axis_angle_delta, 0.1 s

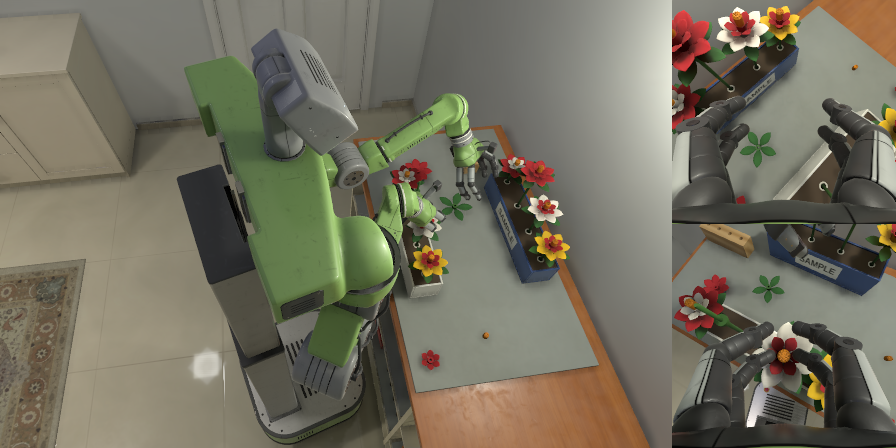R 437 39 254, 60 16 -78, 26 -97 0, 19, tips 18 -18 146, 18 17 145, -18 18 146, -18 -19 146. L 616 62 272, 31 -54 -78, -87 -50 0, 85, tips 18 51 147, 18 -51 147, -18 -51 147, -18 51 147. Base. Camera -101 -500 1314, 22 48 -85, 92 -39 2

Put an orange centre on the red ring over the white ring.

right position: 0.0 0.0 0.1; gripper: 2.5; thumb: 0.0 -0.1 0.1; index: 0.0 0.2 0.1; middle: 0.0 0.2 0.1; ring: 0.0 -0.1 0.1
left position: 0.0 0.0 0.0; gripper: 8.5; thumb: 0.0 0.0 0.0; index: 0.0 0.0 0.0; middle: 0.0 0.0 0.0; ring: 0.0 0.1 0.0
base: 0.0 0.0 0.0
